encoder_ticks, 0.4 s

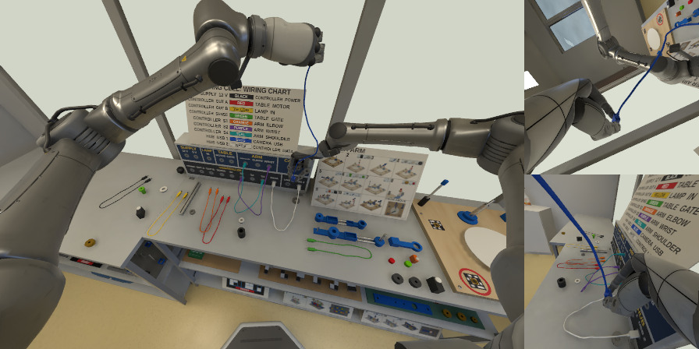R joints 79 62 -87 99 129 -35 -17, 625 -147 1010, -31 29 -90, 60 80 6, 2, tips 16 37 133, 17 63 135, 7 48 68, -11 45 61. L joints 80 38 -45 112 70 -35 -58, 635 -144 1415, 77 -61 -18, 62 79 -3, 2, tips 16 -38 134, 17 -65 137, 7 -49 67, -11 -46 60. Torso joints 799. Base. Camera 139 -4 1501, 72 -2 -70, -3 -100 0
2942,2757,1054,3178,3511,1649,1858,2,16,37,133,17,63,135,7,48,68,-11,45,61,2962,2476,1536,3327,2849,1647,1391,2,16,-38,134,17,-65,137,7,-49,67,-11,-46,60,799,0,0,2048

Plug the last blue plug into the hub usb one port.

3059,2748,868,3265,3284,1841,1955,0,20,67,120,23,31,119,7,48,68,-11,47,60,2904,2506,1515,3353,2829,1613,1445,0,20,-57,127,20,-45,130,7,-49,67,-11,-46,60,797,0,0,2048
